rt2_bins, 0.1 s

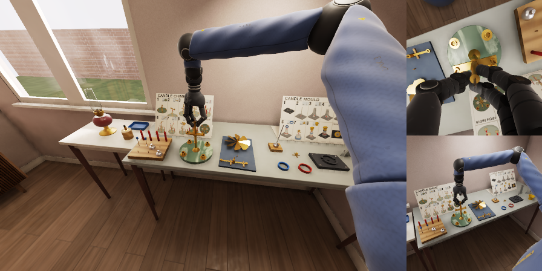R 793 -54 1007, 1 0 -100, 60 80 0, 0, tips 0 -13 176, 15 12 177, -15 1 174. Base. Head -7 34. Camera 145 -15 1373, 82 -10 -57, -12 -99 0

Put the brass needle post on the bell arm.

0 128 127 128 129 127 94 255 128 128 128 128 128 128 128 128 128 128 128 128 128 128
